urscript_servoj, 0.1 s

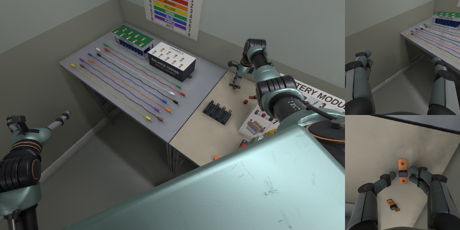R joints 42 37 35 27 -84 18, 531 -593 19, 0 0 -100, 68 -74 -1, 27, tips 0 -23 146, 12 22 146, -12 22 146. L joints -13 17 136 0 -55 92, 530 281 229, 93 4 -37, -5 -97 -25, 126, tips 0 75 145, 12 -74 147, -12 -74 147. Torso joints 814. Base. Camera 116 -28 680, 47 -20 -86, -39 -92 0
servoj([0.7350, 0.6400, 0.6129, 0.4636, -1.4725, 0.3135]) # right
rq_move(199) # right
set_thumb([0.000, -0.023, 0.146]) # right
set_index([0.012, 0.022, 0.146]) # right
set_middle([-0.012, 0.022, 0.146]) # right
servoj([-0.2240, 0.2997, 2.3695, 0.0030, -0.9564, 1.6075]) # left
rq_move(0) # left
set_thumb([0.000, 0.075, 0.145]) # left
set_index([0.012, -0.074, 0.147]) # left
set_middle([-0.012, -0.074, 0.147]) # left
set_torso([0.814])
set_base([0.000, 0.000, 0.0000])

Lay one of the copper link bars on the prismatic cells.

servoj([0.7369, 0.6376, 0.6004, 0.4606, -1.4612, 0.3101]) # right
rq_move(218) # right
set_thumb([0.000, -0.018, 0.146]) # right
set_index([0.012, 0.017, 0.146]) # right
set_middle([-0.012, 0.018, 0.146]) # right
servoj([-0.2236, 0.2971, 2.3690, 0.0026, -0.9564, 1.6049]) # left
